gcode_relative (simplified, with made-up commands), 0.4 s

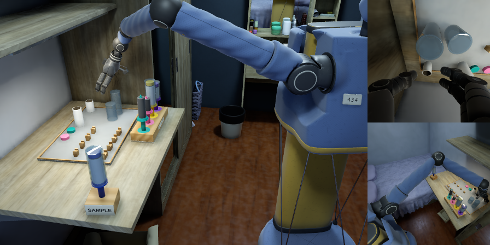R -351 -1106 1022, -14 -46 -88, 98 -21 -5, 53, tips 0 -39 177, 15 37 178, -15 37 179. Base. Camera 1242 -715 1658, -88 2 -48, 3 100 -2

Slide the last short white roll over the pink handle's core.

G91 G1 X-10.0 Y-13.5 Z-9.3 A2.1 B-0.7 C0.2 S53.2
